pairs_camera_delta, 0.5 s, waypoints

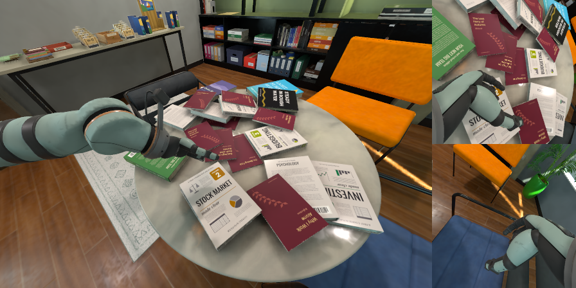R 562 157 270, -17 68 72, 86 -26 45, 40, tips 13 3 104, 13 75 105, 5 37 63. L -8 31 352, 94 33 4, 9 -12 -99, 41, tips 13 -3 104, 13 -76 105, 5 -36 62. Base. Head 10 23. Camera 1149, -7 -69 -72

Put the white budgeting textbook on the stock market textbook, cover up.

R: position x=-51 y=-44 z=+46 rotation rx=+1.5 ry=-19.5 rz=-8.1 grip=+1 thumb thumb_x=+0 thumb_y=-1 thumb_z=+0 index index_x=+0 index_y=+1 index_z=+0 middle middle_x=+0 middle_y=+0 middle_z=+0 | L: position x=+21 y=-18 z=+15 rotation rx=-13.3 ry=-9.5 rz=-14.2 thumb thumb_x=+0 thumb_y=+0 thumb_z=+0 index index_x=+1 index_y=-1 index_z=+0 middle middle_x=+0 middle_y=+0 middle_z=+1 | base forward=+0 left=+0 turn_left=+0.0 | head pan=-0.1 tilt=+0.0
